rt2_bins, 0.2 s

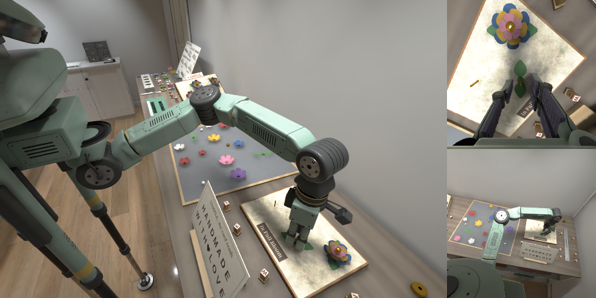R 671 -356 914, -1 0 -100, -82 -57 0, 32. Base. Camera 397 -567 1406, 29 76 -58, 92 -38 -4

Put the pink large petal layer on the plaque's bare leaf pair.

0 127 145 142 128 128 126 108 128 128 128
